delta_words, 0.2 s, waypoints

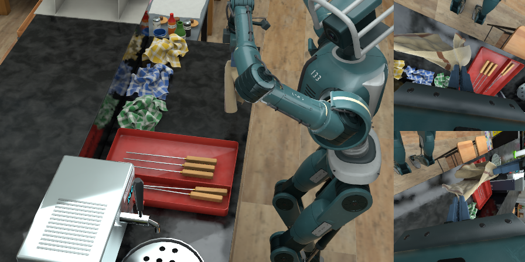R 164 1095 1731, -11 71 -70, -27 -70 -67, 3. L 131 1085 1531, -5 100 1, -2 1 -100, 5. Base. Camera 1359, 1 67 74, 100 -1 0

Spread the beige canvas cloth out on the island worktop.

R right 21 up 1 away 5 tipaway 1 cw 4 tipright 4 open 1 L right 22 tipnear 1 cw 1 tipright 1 close 1
